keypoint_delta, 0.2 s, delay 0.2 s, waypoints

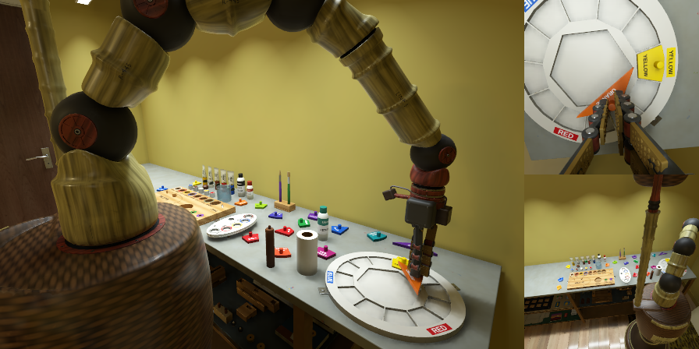R 357 377 538, 0 100 -1, 75 1 66, 9. Base. Camera 446, -1 25 97, 100 3 0

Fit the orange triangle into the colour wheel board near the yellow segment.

R498509498506500505493500494 B500500500
